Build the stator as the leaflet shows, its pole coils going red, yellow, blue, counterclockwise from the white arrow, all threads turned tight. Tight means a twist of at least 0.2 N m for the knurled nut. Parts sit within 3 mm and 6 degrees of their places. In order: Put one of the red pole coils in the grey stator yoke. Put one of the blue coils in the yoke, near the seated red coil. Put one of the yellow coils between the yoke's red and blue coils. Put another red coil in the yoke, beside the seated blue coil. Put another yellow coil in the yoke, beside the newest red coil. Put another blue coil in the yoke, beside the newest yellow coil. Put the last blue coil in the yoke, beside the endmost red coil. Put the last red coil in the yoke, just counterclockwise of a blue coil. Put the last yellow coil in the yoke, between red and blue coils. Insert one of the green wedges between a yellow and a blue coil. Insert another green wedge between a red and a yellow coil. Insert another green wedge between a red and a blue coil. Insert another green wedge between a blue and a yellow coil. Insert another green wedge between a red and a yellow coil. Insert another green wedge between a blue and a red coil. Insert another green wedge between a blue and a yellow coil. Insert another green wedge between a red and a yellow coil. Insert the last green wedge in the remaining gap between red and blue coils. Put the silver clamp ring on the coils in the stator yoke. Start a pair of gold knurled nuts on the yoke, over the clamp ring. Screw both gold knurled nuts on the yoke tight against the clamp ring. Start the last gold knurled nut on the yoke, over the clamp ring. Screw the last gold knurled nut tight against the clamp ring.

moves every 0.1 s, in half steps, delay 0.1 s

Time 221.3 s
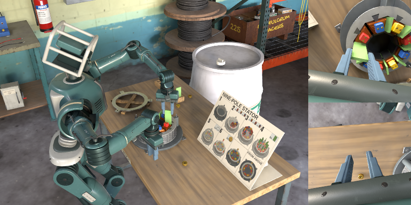C532 R482752537500600500442500581030e436692478 L503746615501600500403501524033e462680676

L497538501499500497500
L500540500
L500540500
L500536500
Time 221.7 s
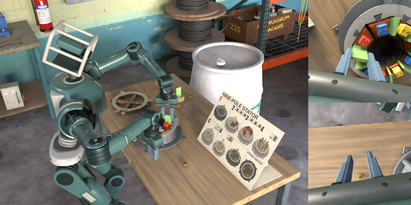C532 R482752537500600500442500581030e436692478 L503754615502600500403502524033e463682677

L500530500
L500524500
L500516500
L500510500
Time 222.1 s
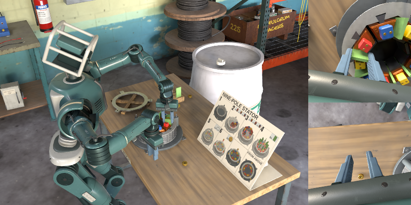C532 R482752537500600500442500581030e436692478 L503760615502600500403502524033e464686677

hold
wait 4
L497498501
hold
hold
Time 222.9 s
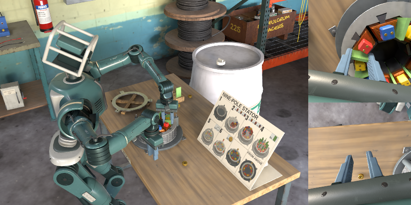C532 R482752537500600500442500581030e436692478 L503761615502600500403502524033e464686677

hold
L499500502500500500510
hold
L500500500
hold
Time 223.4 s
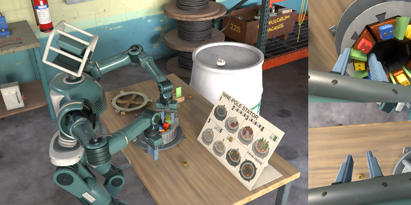C532 R482752537500600500442500581030e436692478 L503761616503600500403503524043e464686677

L500492500
L500478500e495482497
L502452508500496500500
L505424524500490500500
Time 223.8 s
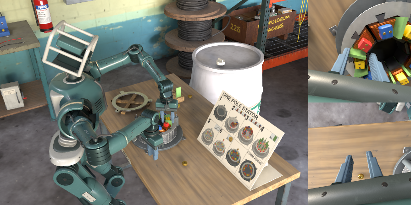C532 R482752537500600500442500581030e436692478 L503760616503600500403503523043e463685677

L512416552500484500507
L519428581502480501500e471468552
L524448605501476503500e469480563
L529466617499474502500e467488567
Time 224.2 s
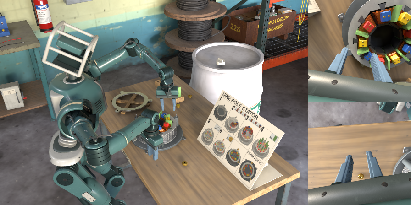C532 R482752537500600500442500581030e436692478 L505743626503600500401503513050e459678684

L530482622499472502500
L529492624502470501500
L529500624502470501500
L530506622500472500500e475510545
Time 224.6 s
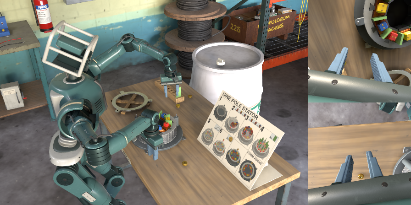C532 R482752537500600500442500581030e436692478 L511739651502600500400502493050e452678698

L530512622500472500500
L528516621502472501500
L528524621502472501500
L528530621500474500500e492526523
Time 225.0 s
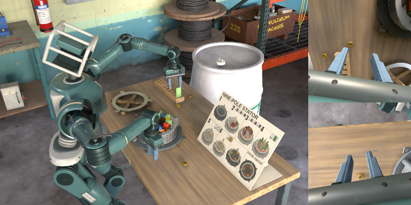C532 R482752537500600500442500581030e436692478 L516741676501600500404501473050e448681706

L525536610500476500500e497524514
L522540592500482500500
L517538564500488500500
L511534538500492500500
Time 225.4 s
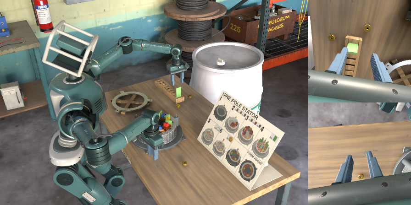C532 R482752537500600500442500581030e436692478 L520747697500600500409500458050e447687710

L505524516
L502512505503498499500
hold
hold
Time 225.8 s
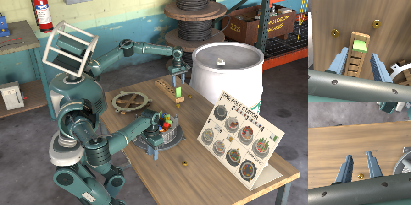C532 R482752537500600500442500581030e436692478 L522753704500600500411500454050e448690710

L500508500
L500518500
L500534500
L501542498
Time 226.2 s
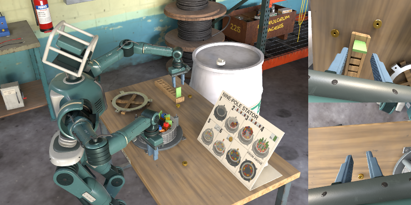C532 R482752537500600500442500581030e436692478 L522755704500600500411500454050e448691710

L501540498
L501526498498500499500
L500512500
hold
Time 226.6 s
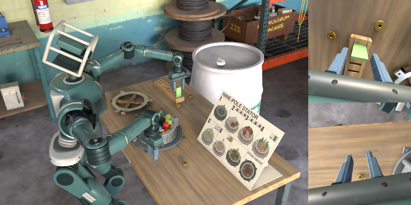C532 R482752537500600500442500581030e436692478 L522762704500600500411500454050e449695710

L500500500
L501500498500500500479
hold
L500500500
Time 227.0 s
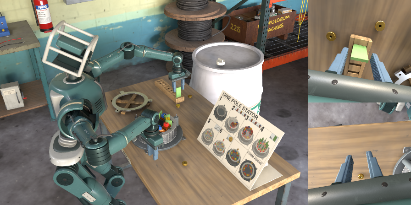C532 R482752537500600500442500581030e436692478 L522763704500600500411500454045e449695711

hold
L500500500500500500493
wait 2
L500484500e499486497
L500464500
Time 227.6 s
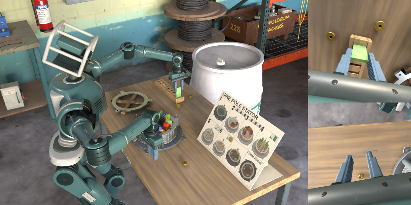C532 R482752537500600500442500581030e436692478 L522763704500600500411500454033e449695711

L498430495500504500500
L494408485502510501500
L486408451502522501500e490452494
L478424417500534500500e491452491
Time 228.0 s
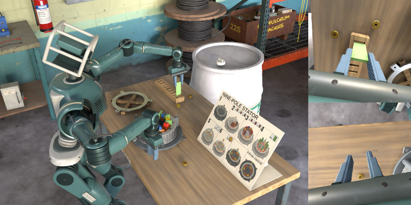C532 R482752537500600500442500581030e436692478 L522750703500600500410500456033e448689710

L470444394499542502500e495462488
L468458386499546502500e500470484
L466468380499548502500e508474477
L467474378500550500500e514478471
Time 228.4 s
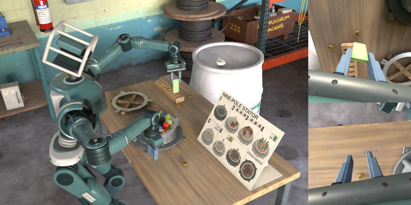C532 R482752537500600500442500581030e436692478 L517737683500600500401500483033e446681708

L467480378500554500500e518480464
L467482378500556500500e521484459
L466486376499554502500e525486452
L466490376499554502500e528490447
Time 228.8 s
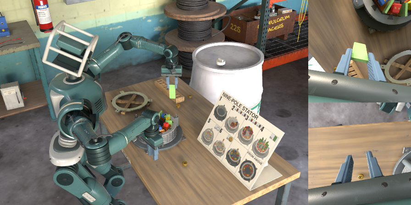C532 R482752537500600500442500581030e436692478 L511733661500600501401500516033e450676701

L465496378500552500500e529492440
L467498378500552500500e527494435
L465502378500548500500e527496428
L467508378497544501500e527500423
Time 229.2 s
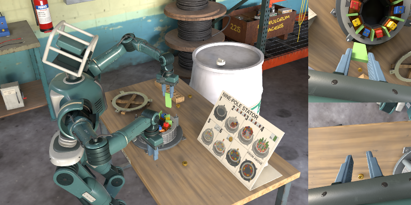C532 R482752537500600500442500581030e436692478 L504731632500600501417500556033e456674688

L471516392497538501500
L478522412500530500500
L485526441500520500500
L491524467500512500500
